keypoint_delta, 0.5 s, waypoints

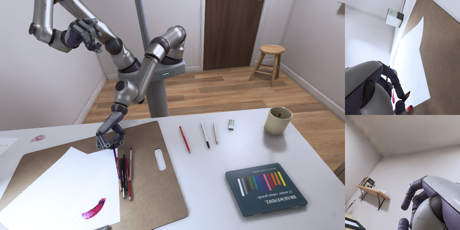R -258 161 598, 78 44 -45, 33 -89 -32, 0, tips 17 35 113, 24 67 114, 5 37 98, -11 30 88. L -272 509 408, 24 80 -55, 79 17 58, 0, tips 17 -41 113, 24 -59 114, 6 -33 88, -11 -29 78. Camera 542, -6 64 76, 100 9 0

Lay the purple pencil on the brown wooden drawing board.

R499500499499504503503496501t500500500i500500500m500499500r500500500 L474512500493500495491500497t501498499i500503499m500500499r500500500
